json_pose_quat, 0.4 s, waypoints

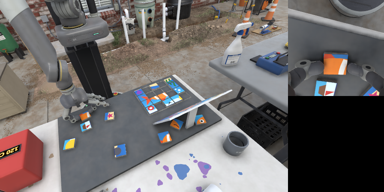R 484 -139 25, -1 4 -100, -13 99 4, 44, tips 0 -35 159, 30 124 157, 0 32 160, -30 124 157. Base. Camera 1075 -62 590, -66 30 -69, 48 87 -8
{"arm": {"position": [0.484, -0.139, 0.025], "rotation": [0.003, 0.067, -0.998, -0.018], "gripper": 0.044, "thumb": [0.000, -0.035, 0.159], "index": [0.030, 0.124, 0.157], "middle": [0.000, 0.032, 0.160], "ring": [-0.030, 0.124, 0.157]}, "base": [0.000, 0.000, 0.000]}

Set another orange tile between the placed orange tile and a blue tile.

{"arm": {"gripper": 0.024, "thumb": [0.000, -0.030, 0.158], "index": [0.030, 0.123, 0.158], "middle": [0.000, 0.029, 0.160]}}
